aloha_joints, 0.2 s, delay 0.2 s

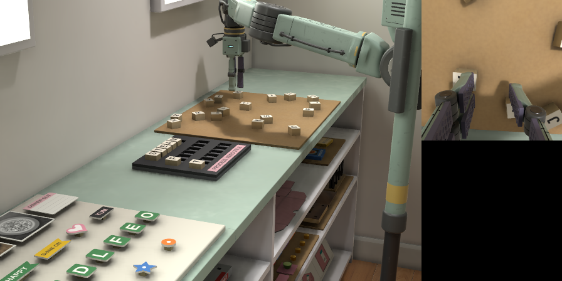R joints -31 101 97 57 76 91 -66, 882 25 63, -2 0 -100, -64 77 1, 39. Torso joints 553. Base. Camera -855 1239 547, 80 -52 -30, -54 -84 0
[-0.541, 1.770, 1.691, 1.003, 1.330, 1.591, -1.144, 0.33, 0.553, 0.000, 0.000, 0.000]

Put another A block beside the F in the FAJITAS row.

[-0.426, 1.746, 1.705, 0.857, 1.353, 1.588, -1.032, 0.33, 0.553, 0.000, 0.000, 0.000]
